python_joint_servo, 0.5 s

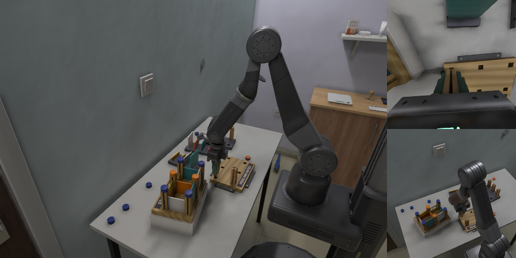R joints -12 39 111 0 30 12, 432 11 67, 0 0 -100, -1 -100 0, 23. Torso joints 463. Base. Camera 121 838 747, 41 -78 -47, -89 -46 1
arm.servo_j([-0.205, 0.682, 1.943, 0.004, 0.518, 0.208])
arm.gripper.move(0.023)
torso.move(0.463)
base.move(0.000, 0.000, 0.000)

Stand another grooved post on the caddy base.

arm.servo_j([-0.205, 0.737, 1.947, 0.005, 0.460, 0.208])
arm.gripper.move(0.001)
